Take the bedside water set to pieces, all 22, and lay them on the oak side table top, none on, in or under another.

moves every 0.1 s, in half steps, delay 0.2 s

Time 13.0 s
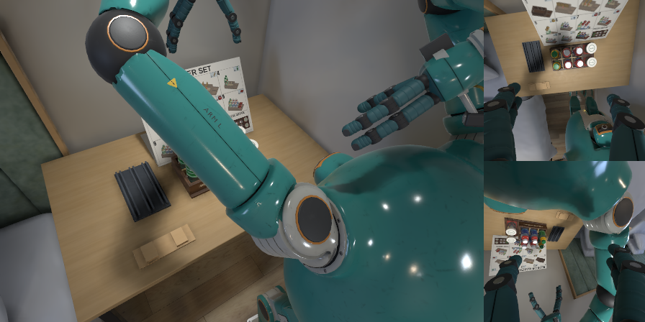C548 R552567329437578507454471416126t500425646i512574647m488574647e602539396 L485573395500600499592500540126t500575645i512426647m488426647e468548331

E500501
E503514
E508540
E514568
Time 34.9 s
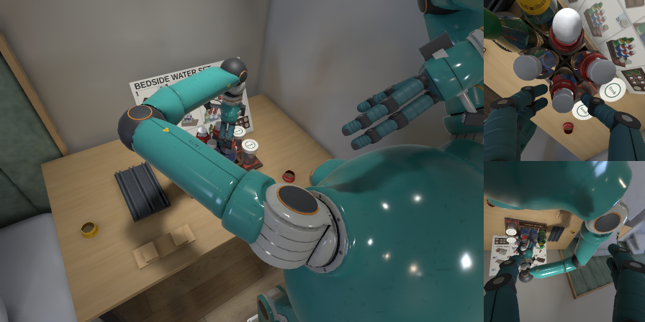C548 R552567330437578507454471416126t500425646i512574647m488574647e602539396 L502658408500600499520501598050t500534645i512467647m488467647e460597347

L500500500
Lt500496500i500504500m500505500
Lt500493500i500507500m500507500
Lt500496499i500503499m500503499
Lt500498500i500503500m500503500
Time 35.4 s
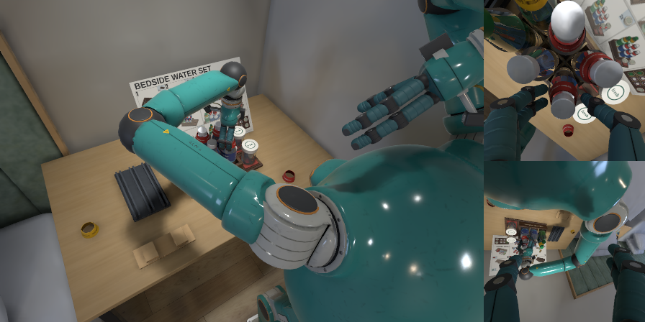C548 R552567330437578507454471416126t500425646i512574647m488574647e602539396 L502660408500600499520501598048t500533645i512468647m488468647e460598347

Lt500496500i500505500m500506500
Lm500505500
Lt500501500i500501500m500501499
Lt500497499i500501499m500503498
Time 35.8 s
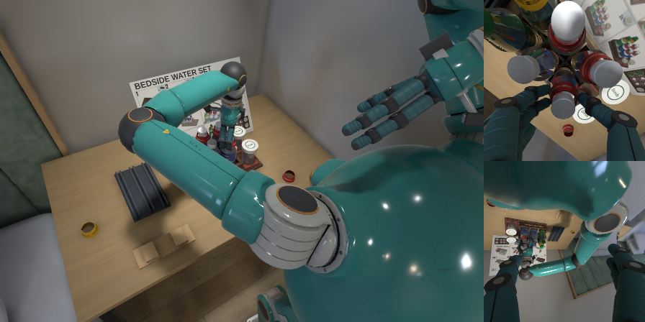C548 R552567330437578507454471416126t500425646i512574647m488574647e602539396 L502660408500600499520501598039t500528645i512473646m488472647e460598347

Lt500493498i500503499m500506498
Lt500490498i500505499m500507499
Lt500491498
L500496500i500506499m500508499
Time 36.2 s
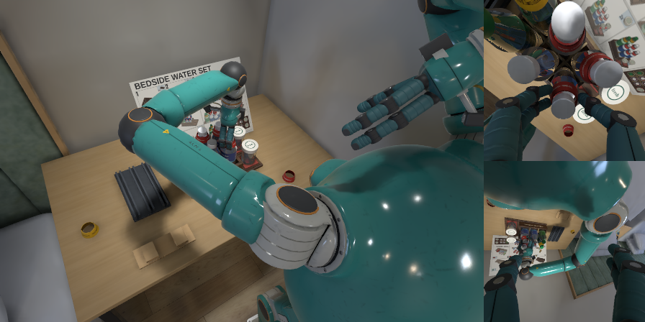C548 R552567330437578507454471416126t500425646i512574647m488574647e602539396 L502660408500600499520501598037t500528645i512474646m488473646e460598347

L500478500501502501500t500495499i500504499m500507499
L500456500503502500500
L501440499
L498438496
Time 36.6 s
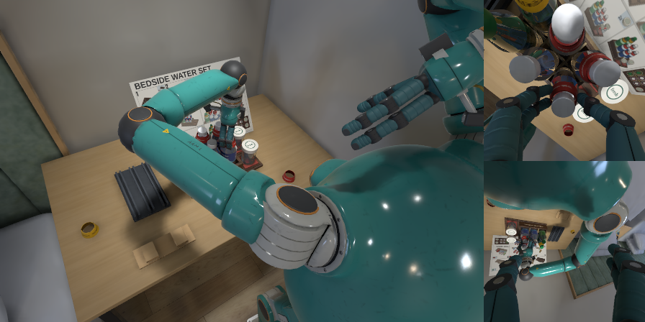C548 R552567330437578507454471416126t500425646i512574647m488574647e602539396 L502658408500600499520501598036t500527645i512475646m488473647e460597347

L491450489
L478466477
L459484453
L441500431
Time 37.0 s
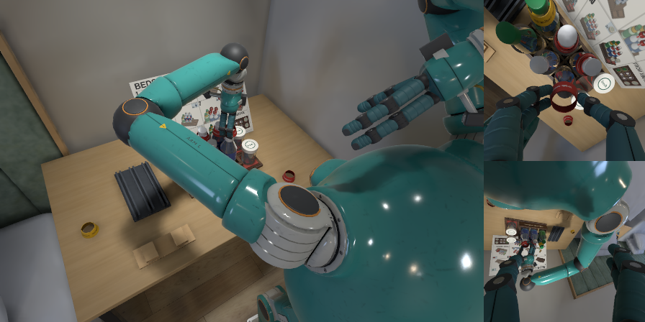C548 R552567330437578507454471416126t500425646i512574647m488574647e602539396 L502645407500600501521499598036t500527645i512475646m488473647e459591345

L433512420
L430518417
L430524417e469486396
L430528420
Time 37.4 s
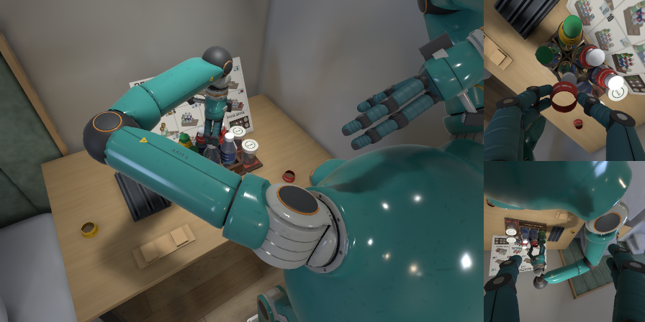C548 R552567330437578507454471416126t500425646i512574647m488574647e602539396 L490644393500600501521499598036t500527645i512475646m488473647e451590330

L430532420
L431534419
L433534420
L431536421
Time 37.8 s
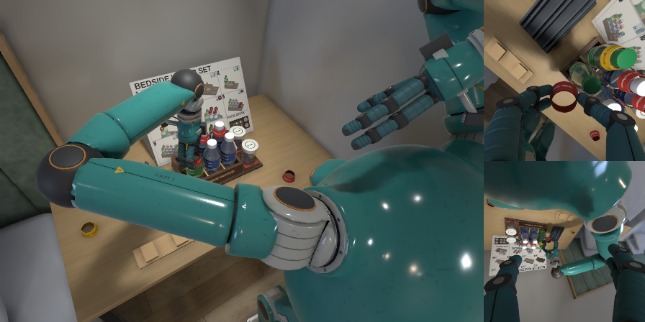C548 R552567330437578507454471416126t500425646i512574647m488574647e602539396 L475650375500600500521500598036t500527645i512475646m488473647e446587307

L433540423
L433542423
L433544423
L433546423
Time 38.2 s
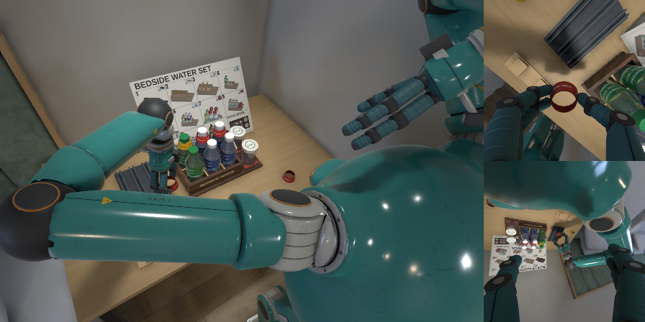C548 R552567330437578507454471416126t500425646i512574647m488574647e602539396 L461658358500600500521500598036t500527645i512475646m488473647e447582287

L434548424
L436550425
L439556428
L441560431
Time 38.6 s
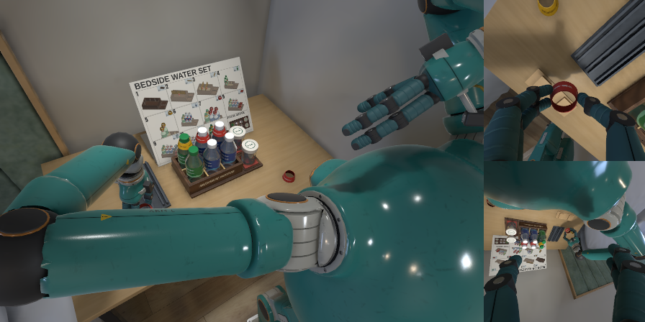C548 R552567330437578507454471416126t500425646i512574647m488574647e602539396 L446668341500600500521500598036t500527645i512475646m488473647e452576275

L444564437
L455564449500500503500
L469562466
L482552481t500493498
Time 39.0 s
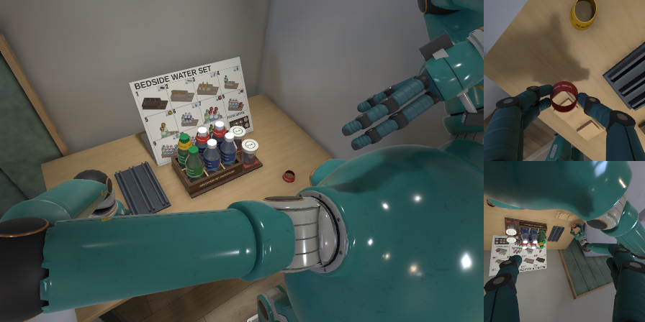C548 R552567330437578507454471416126t500425646i512574647m488574647e602539396 L434681326501600500521500598036t500527645i512475646m488473647e453575272

L493538490
L499526499t500492498i500504499m500507498
hold
L500504500t500494499i500503500m500506499
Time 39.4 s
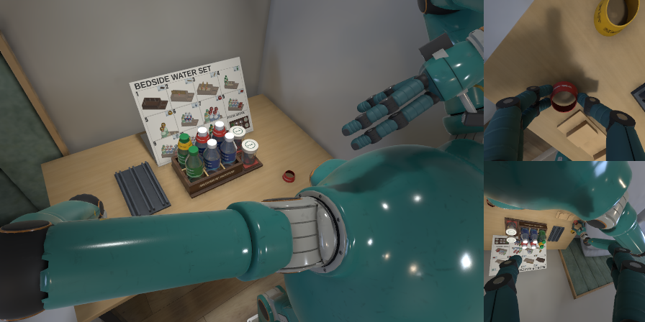C548 R552567330437578507454471416126t500425646i512574647m488574647e602539396 L429692321500600500521500598036t500527645i512475646m488473647e451580274

Lt500493498i500504499m500507498
Lt500492498i500505499m500508498
Lt500494499i500504500m500506499
Lt500498500i500501500m500502500
L500502500t500501500i500499500m500499500
Lt500502500i500497500m500498500
L500496500t500503500i500496500m500497500
L500472500t500504500i500495500m500496500
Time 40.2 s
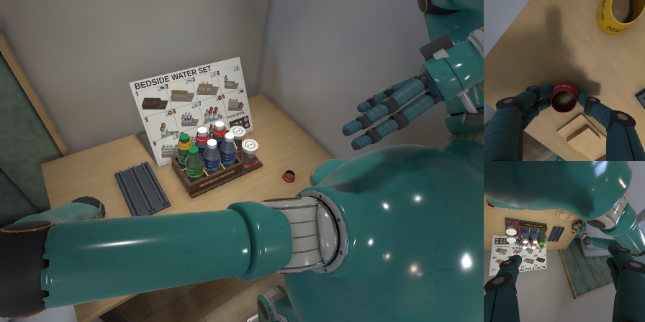C548 R552567330437578507454471416126t500425646i512574647m488574647e602539396 L429694321499600500521500598038t500528645i512474646m488472647e451581274

L503446503501500499500t500506500i500494500m500494500
L506436511m500496500
L511436524i500497500
L520436543
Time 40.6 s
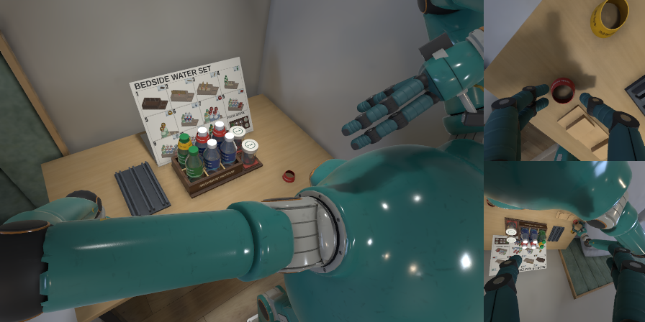C548 R552567330437578507454471416126t500425646i512574647m488574647e602539396 L430686321500600500521500598048t500533645i512468647m488467647e452577272

L529436560
L535440574
L536446578
L538450582
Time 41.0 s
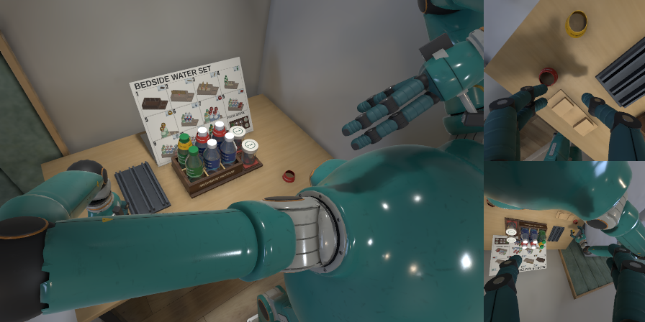C548 R552567330437578507454471416126t500425646i512574647m488574647e602539396 L434672332500600501521500598052t500535645i512467646m488466647e454573271

L538454582t500499500i500501500m500501500
L539458584i500501500e479526554
L539460587i500500501
L541460588i500499500
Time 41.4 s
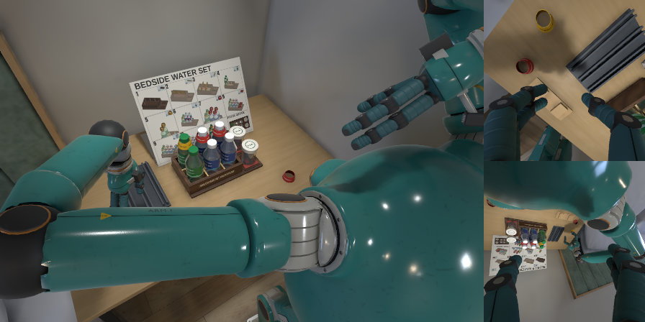C548 R552567330437578507454471416126t500425646i512574647m488574647e602539396 L442662349500600500521500598051t500535645i512467646m488467647e450578278

L541464585499500499500
L539466587
L541468588
L542470589
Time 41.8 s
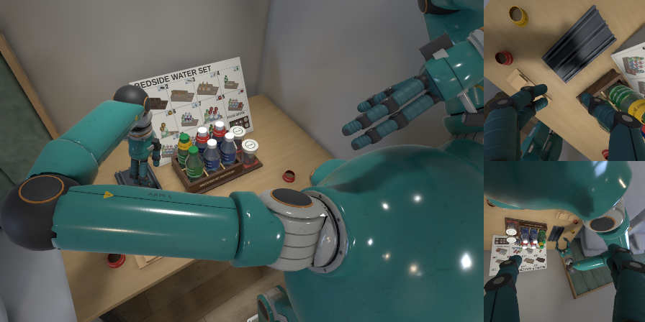C548 R552567330437578507454471416126t500425646i512574647m488574647e602539396 L451653368500600500521500598051t500534645i512466647m488467647e446584292

L542472589i500501500
L541478588
L539482584
L533490573
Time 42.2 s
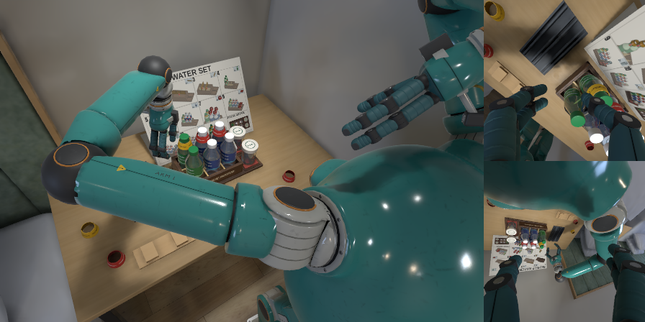C548 R552567330437578507454471416126t500425646i512574647m488574647e602539396 L459647388500600500521500598051t500534645i512466647m488467647e446588312

L526498557
L517510535
L509516520
hold
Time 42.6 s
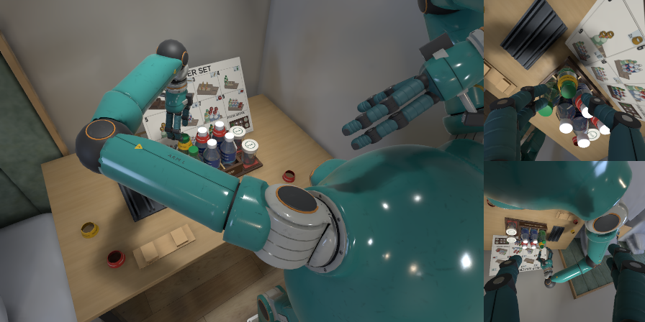C548 R552567330437578507454471416126t500425646i512574647m488574647e602539396 L466646402500600500521500598050t500534645i512467647m488467647e450591328

L501506501
hold
hold
L499514499500498500500
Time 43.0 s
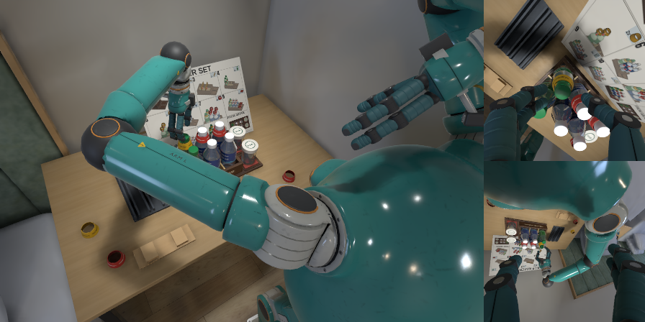C548 R552567330437578507454471416126t500425646i512574647m488574647e602539396 L467648404500600500521500598050t500534645i512467647m488467647e451592331

L499530499
L501542499
L500544500
L500538500
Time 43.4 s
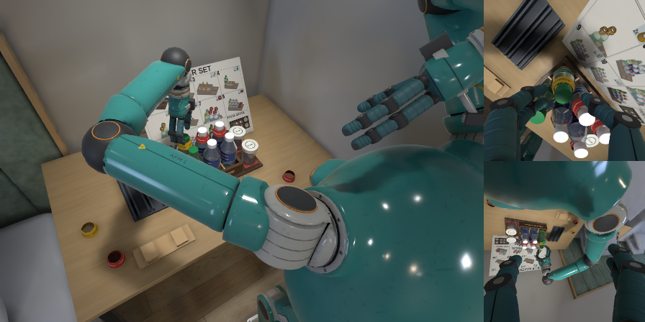C548 R552567330437578507454471416126t500425646i512574647m488574647e602539396 L467652404500600500520500598050t500534645i512467647m488467647e451594331

L501528499
L501514499
hold
hold
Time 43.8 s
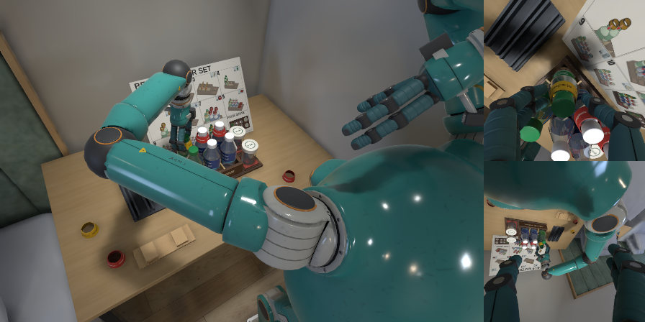C548 R552567330437578507454471416126t500425646i512574647m488574647e602539396 L467659403500600500520500598050t500534645i512467647m488467647e451597331

Lt500492500i500508500m500509500
Lt500498500i500502500m500502500
Lt500494499i500504499m500504499
Lt500495500i500505500m500505500
Lm500505500
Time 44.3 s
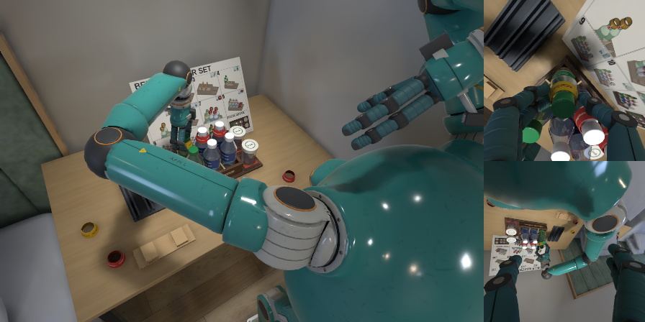C548 R552567330437578507454471416126t500425646i512574647m488574647e602539396 L467659403500600500520500598042t500530645i512471647m488471647e451597331

Lt500501500m500499500
Lt500498500i500501500m500502500
Lt500494499i500502499m500504499
Lt500492498i500503499m500506499
hold
